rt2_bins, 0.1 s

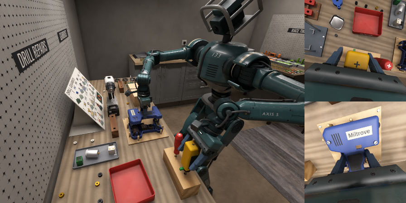R 496 14 101, 0 0 -100, 0 -100 0, 57. L 442 406 169, 48 -1 -88, 0 -100 1, 73. Base. Camera 677 704 592, -28 -82 -50, -95 30 3

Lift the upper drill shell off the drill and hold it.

0 125 112 129 128 128 128 146 128 128 128 128 128 128 86 128 128 128
